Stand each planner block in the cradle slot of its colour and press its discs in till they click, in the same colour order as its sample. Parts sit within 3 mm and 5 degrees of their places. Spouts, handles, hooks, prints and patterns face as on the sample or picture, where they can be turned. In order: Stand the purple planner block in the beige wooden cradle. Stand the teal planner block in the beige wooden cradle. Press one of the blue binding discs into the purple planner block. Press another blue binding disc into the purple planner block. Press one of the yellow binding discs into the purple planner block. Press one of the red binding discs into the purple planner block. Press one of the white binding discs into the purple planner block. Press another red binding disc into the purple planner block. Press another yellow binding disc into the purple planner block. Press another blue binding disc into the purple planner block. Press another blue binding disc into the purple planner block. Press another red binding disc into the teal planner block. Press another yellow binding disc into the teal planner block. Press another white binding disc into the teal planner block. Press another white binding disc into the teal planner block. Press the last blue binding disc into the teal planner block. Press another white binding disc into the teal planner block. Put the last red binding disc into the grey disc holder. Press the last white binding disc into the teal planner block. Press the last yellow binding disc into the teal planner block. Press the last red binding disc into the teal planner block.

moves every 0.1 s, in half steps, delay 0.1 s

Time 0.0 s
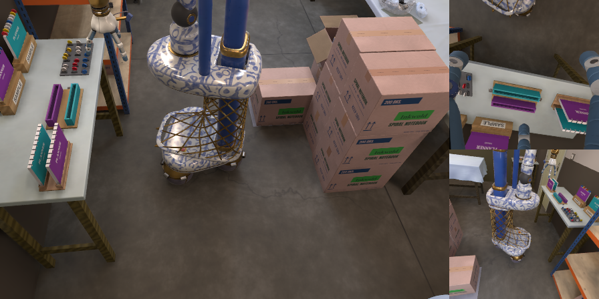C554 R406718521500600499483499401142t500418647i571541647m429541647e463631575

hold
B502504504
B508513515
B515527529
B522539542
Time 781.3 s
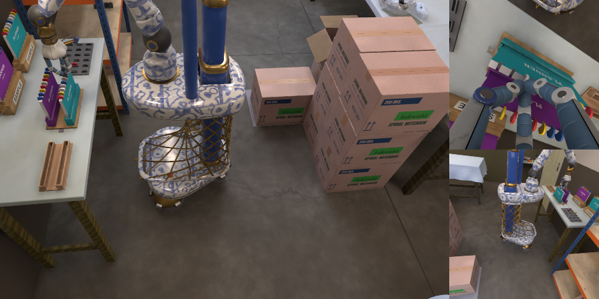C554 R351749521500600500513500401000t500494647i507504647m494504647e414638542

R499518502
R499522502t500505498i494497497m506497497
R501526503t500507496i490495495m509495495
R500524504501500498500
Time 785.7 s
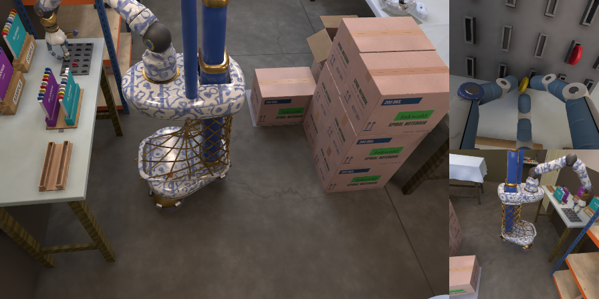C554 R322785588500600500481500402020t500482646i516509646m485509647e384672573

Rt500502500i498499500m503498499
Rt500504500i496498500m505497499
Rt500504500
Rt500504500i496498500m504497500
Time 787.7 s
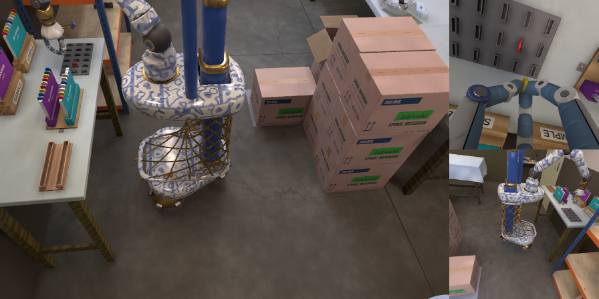C554 R330764569499600500490500400000t500491645i506505644m496505645e395654563

R545454406499486497500
R542454407498486499500
R543454405498484499500
R544458403500484500500
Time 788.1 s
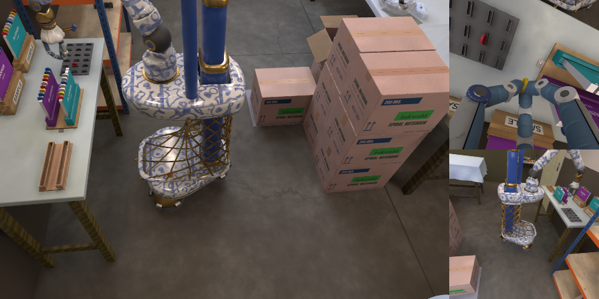C554 R339754550499600500500500400000t500491645i506505644m496505645e404645553

R543462405501486498500
R541472413499486497500
R533484427498488499500
R522504450498492499500
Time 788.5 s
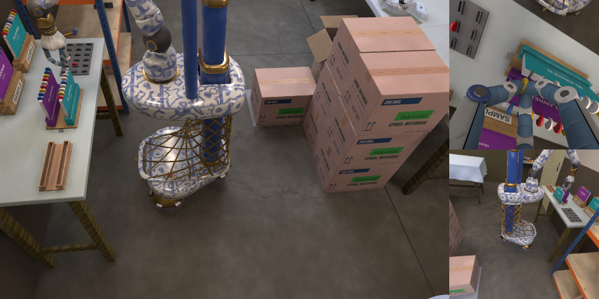C554 R348748531500600501511501401000t500491645i506505644m496505645e413639545

R511518472
R503518490
hold
hold
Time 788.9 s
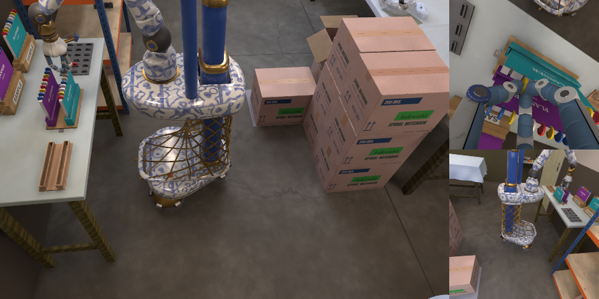C554 R350750526500600500513500401000t500491645i506505644m496505645e413639543

hold
R502502501
R502506501
R502512501
R502516501
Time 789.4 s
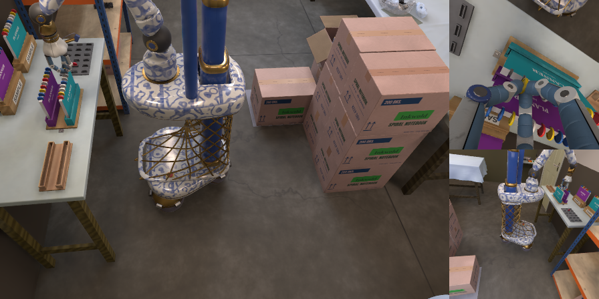C554 R351751526500600500513500401000t500491645i506505644m496505645e413639543

R502518501
R500518500
R499518502
R500522500
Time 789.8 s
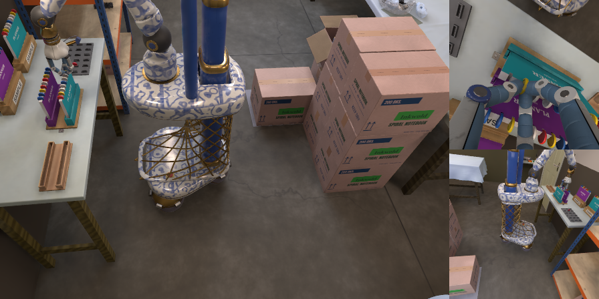C554 R351753526500600500513500401000t500491645i505505644m496505644e411639543

R500522500
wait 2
R500514500
R500506500
R500500500
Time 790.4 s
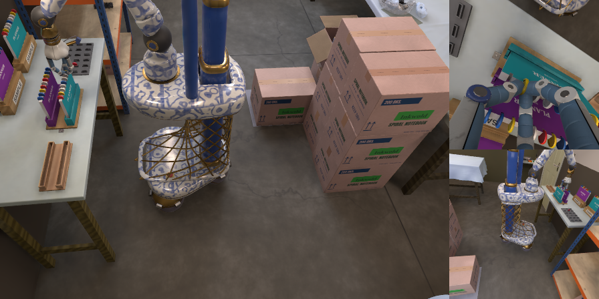C554 R351754526500600500513500401000t500492644i505505644m496505644e411640543

R500494500
R497494501
R496496500
R497504501
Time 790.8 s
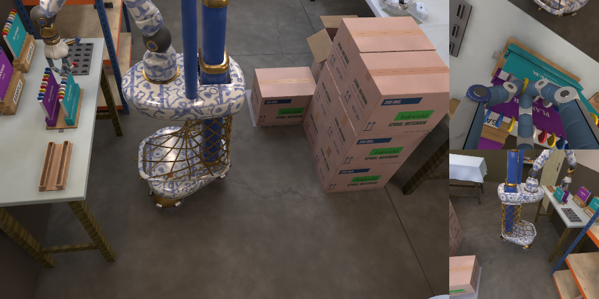C554 R351753526500600500513500401000t500491645i505505644m496505644e412639543

R500512500
R500516500
R500522500
R500522500
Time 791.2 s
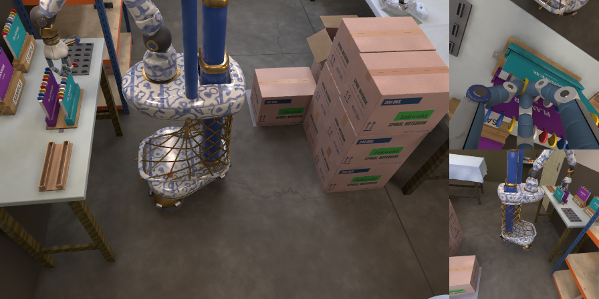C554 R350753526500600500513500401000t500491645i505505644m496505644e411640544

Ri469480468
R500522500
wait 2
R500514500
R500506500t500522486i475484478m526483477
R500504500t500508496i490494494m510493494
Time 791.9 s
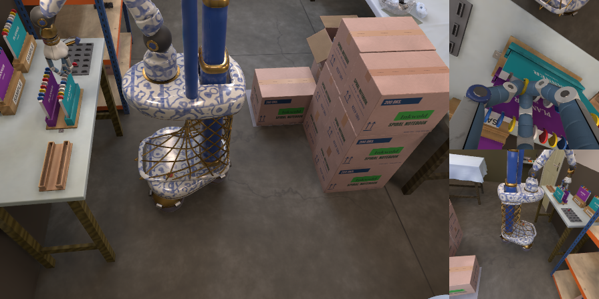C554 R350754526500600500513500401000t500492644i505505644m496505644e411640543

Rt500499500i500500501m500500501
Ri501501500m499501500
Rt500499499m499501499
Rt500499499i501501499m498501499
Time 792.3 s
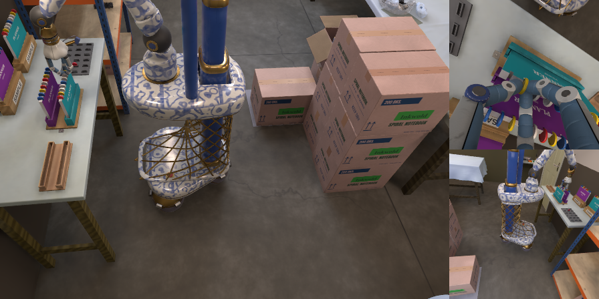C554 R350753526500600500513500401003t500489645i507506645m495506645e411640543

Rt500496500i503501500m497501500
Rt500496500i503501500
Rt500496500
Rt500496501m497501501
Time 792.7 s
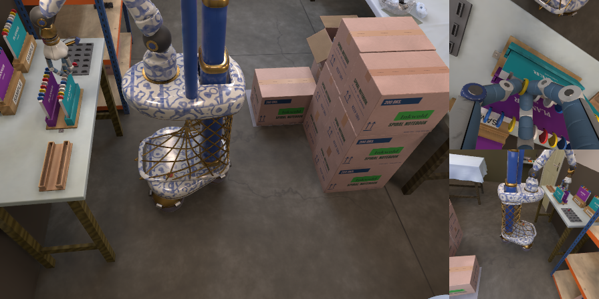C554 R350754526500600500513500401006t500487644i508507644m493507644e411640543

R502500501
R502490501i502501501m496501501
R502478501
R501470503t500502500i501500500m499500500
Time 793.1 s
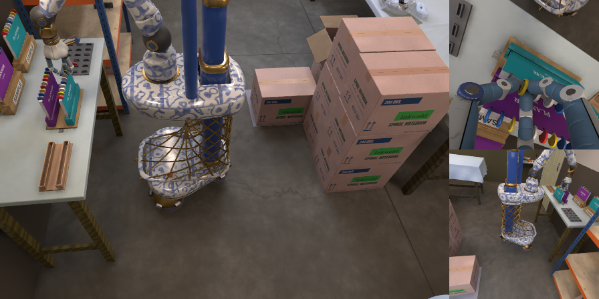C554 R350753526500600500513500401011t500484645i510508644m491508645e412639543

R502472504t500501501i502500501m497501501
R502484504t500500501i503500501m496501501
Rt500498501i504501501m496501501
Rt500498501i503501501m497500501
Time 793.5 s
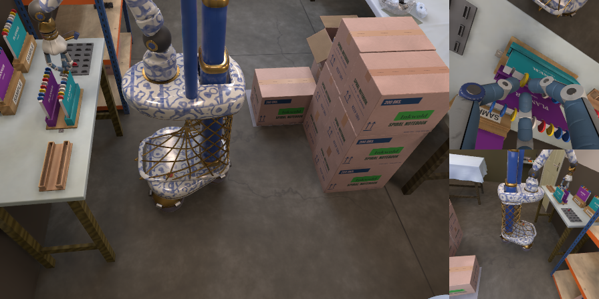C554 R351748526500600500513500401014t500485645i512508645m488509645e415638543

Rt500501501i500499501m500499501
Rt500504501i498498501m502498501
Rm503498500
Rt500505500i496498500m504497500
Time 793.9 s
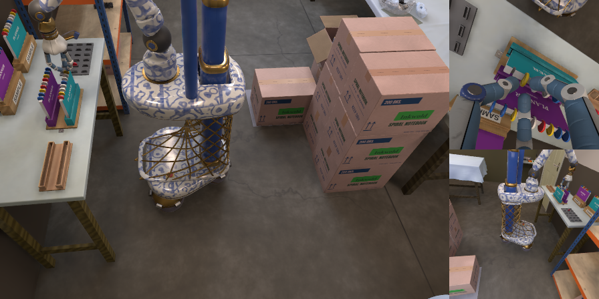C554 R351748526500600500513500401015t500485647i514508646m486508647e415638543

Rt500506500i496498500m504497500
Ri496497500m504497500
Rt500505500i496497500m505497500
Rt500505500i495497500m505497500
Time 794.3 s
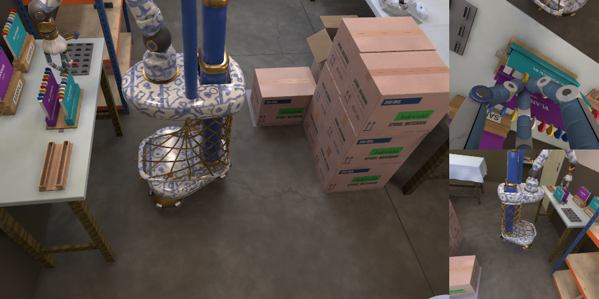C554 R351748526500600500513500401004t500491647i510506647m491505647e415638543

Ri495497500m505497500
R500506500t500504498i496498498m505497498
R500510500t500506497i494497497m506496497
R500512500t500505497i495497497
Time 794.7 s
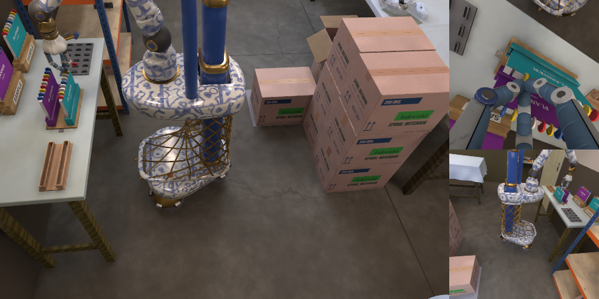C554 R351748526500600500513500401000t500493648i507504648m493504648e415638543

R500510500t500506497i494496497m507496496
R500512500t500507497i493496496
R499516502
R501520503t500509496i490495495m510495494
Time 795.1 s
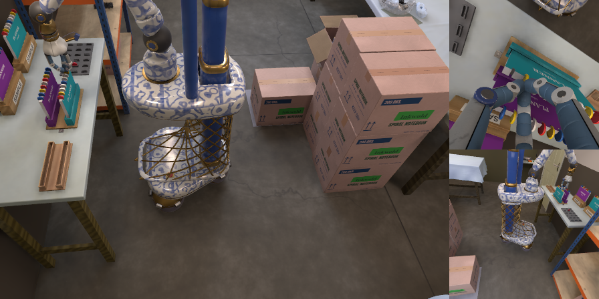C554 R351750526500600500513500401000t500494648i507504647m493504648e414638543

R501524503
R501526503m510495495
hold
hold
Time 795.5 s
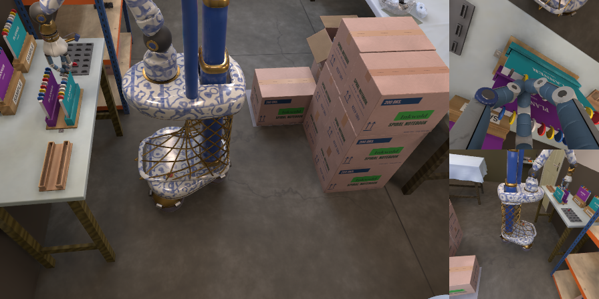C554 R351750526499600500513500401000t500494648i507504647m493504647e413638543

R500512504t500507496i492496496m509495495
R500502504t500499498i498499498m502499497
R501500503t500491499i506503499m495503499
R501496503t500488499i508504499m492504499
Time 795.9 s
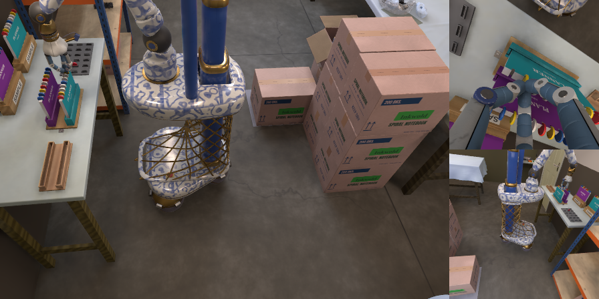C554 R351750526500600500513500401000t500493647i508505647m493505647e414639543

R499482502t500490500m491505500
R497472505i505503501m494503501
R493486528
R485510554m499500500
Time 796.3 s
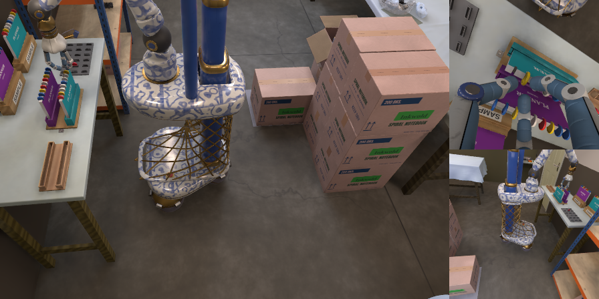C554 R350746527500600500513500401019t500482646i515509646m484509647e416638543

R480534576
R478548582500502500500
R476554586
R476554586
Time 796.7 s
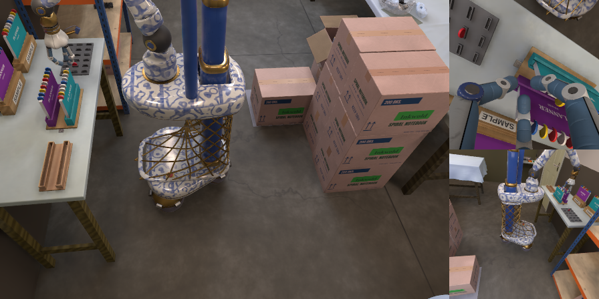C554 R346754543500600500512500401020t500482646i515509647m484509646e411640548

R476554586
R476552586
R476552586
R477552584
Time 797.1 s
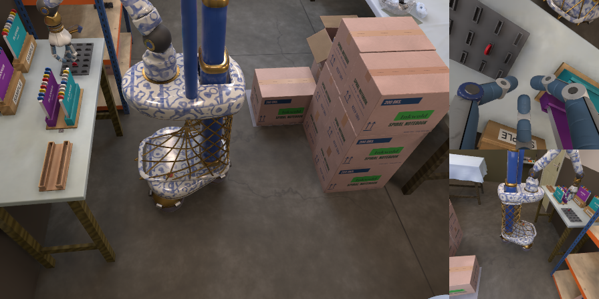C554 R341765561500600500512500401020t500482646i515509647m484509646e403647557

R481550574
R484544560
R490538538
R496534519
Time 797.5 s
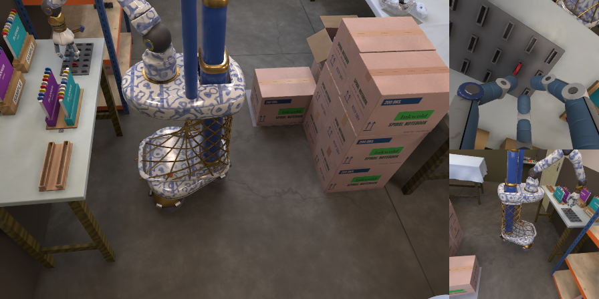C554 R337775575500600500512500401020t500482646i515509647m484509646e396655566

R499520506
R500508500500502500500
hold
hold
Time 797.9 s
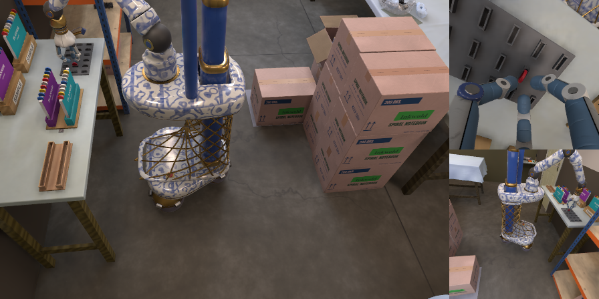C554 R337779577500600500511500401020t500482646i515509647m484509646e394658568

R499504502500502500500
R499512502500506500500
R499520502500508500500
R499524502500506500500
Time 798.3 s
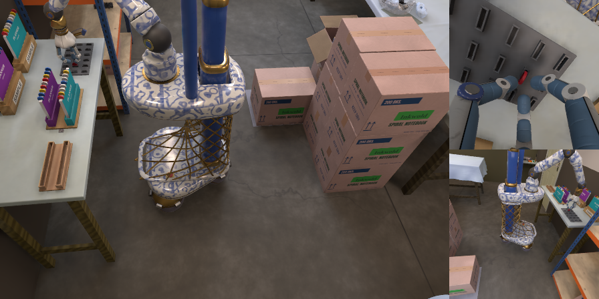C554 R337780577500600500509500400020t500482646i515509647m484509646e393659568

R500524500
R500522500
R500514500
hold
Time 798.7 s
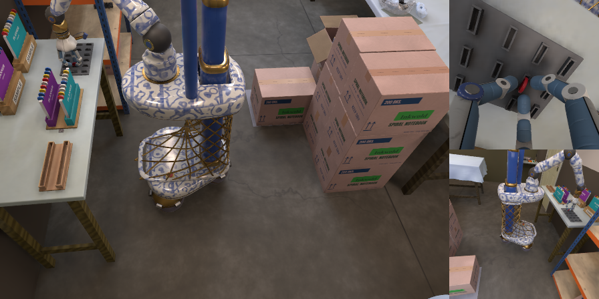C554 R337785577501600500507500400020t500482646i515509647m484509646e391662569

hold
Rt500502500i497498500m502499500
Rt500504500i495497500m504498500
Rt500504500
Rt500504500i495497499m504498500
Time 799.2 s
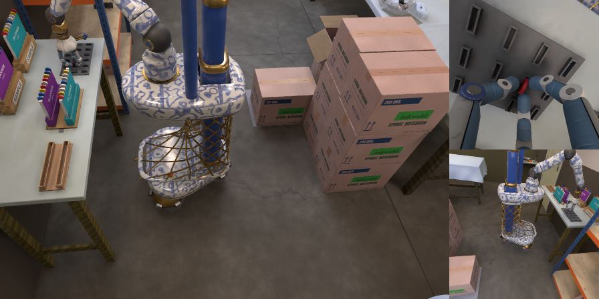C554 R337786577500600500507500400014t500485646i513507647m486508646e390662569

Rt500504500i495497499m504498500
Rt500504500i495497500m504498500
Rt500502500i501500500m501500500
Rt500511494i486491490m515491490
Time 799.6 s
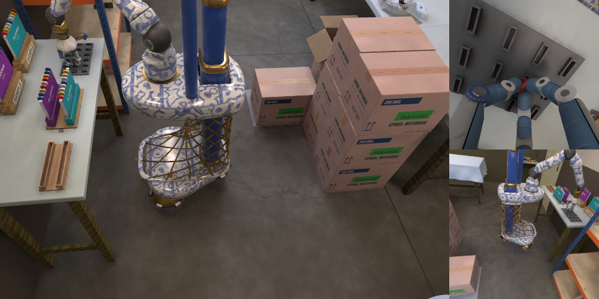C554 R337785577500600500507500400007t500488647i509506647m489507647e390662569

Rt500522485i472483476m528483477
Rt500530477i465479464m534479465
R500496500i468480466m531480468
R500484500t500528480i468479467
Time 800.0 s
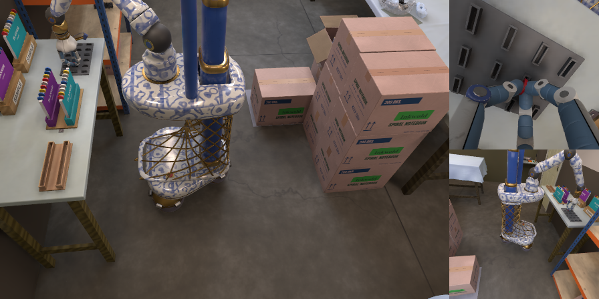C554 R337786577500600500507500400000t500491645i505505644m495506644e390662569

R501466498t500527480
R503442490
R507426479
R514426455
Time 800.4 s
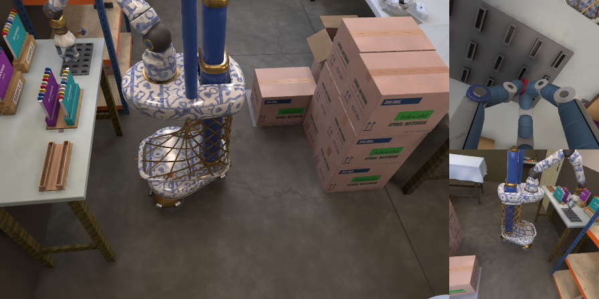C554 R337777576500600500507500400000t500491644i505505644m495506644e394658568

R520434433500498500500
R523442419500496500500
R525444415500496500500
R525446413
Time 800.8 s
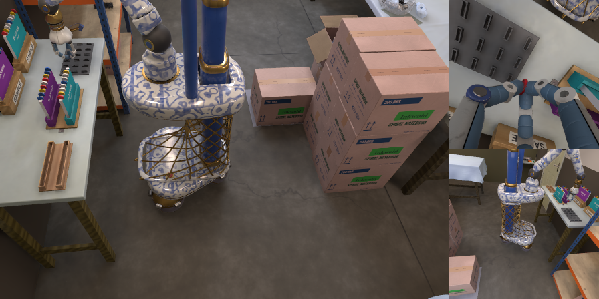C554 R341763562499600500509501400000t500491644i505505644m495506644e402648560

R525446415499496497500
R525448415
R525450415498496499500
R522460421498496499500
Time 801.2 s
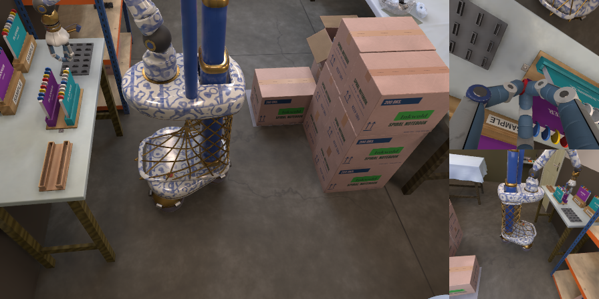C554 R347752544500600501511501401000t500491644i505505644m495506644e410641550

R517472434
R511496456
R506514478500498500500
R502516492
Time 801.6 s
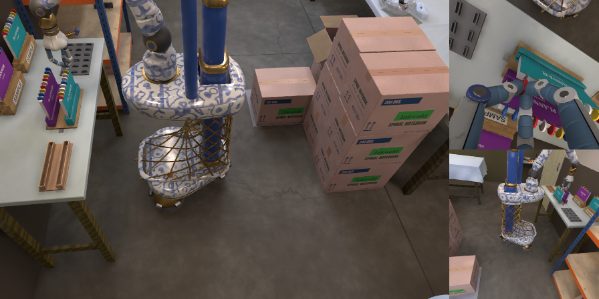C554 R350748532500600500512500401000t500492644i505505644m495506644e415638545

hold
hold
hold
R500502500500504500500
R500506500500506500500
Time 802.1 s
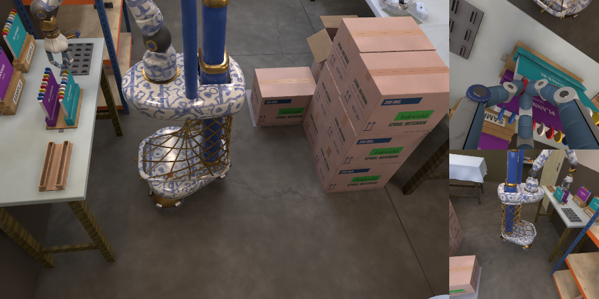C554 R350750531500600500513500401000t500491644i505505644m495506644e414638545

R500512500500506500500
R502518501
R502522501
R500522500
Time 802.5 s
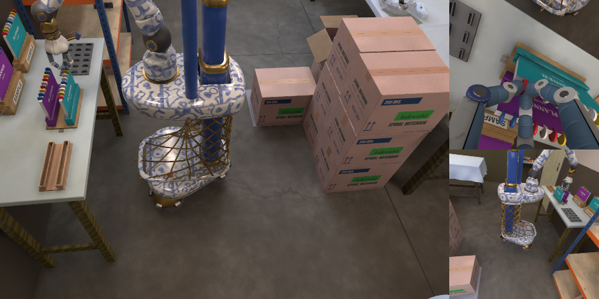C554 R350752531500600500509500400000t500492644i505505644m495506644e413639545

R498520499m530480469
R500524500
R500526500
hold
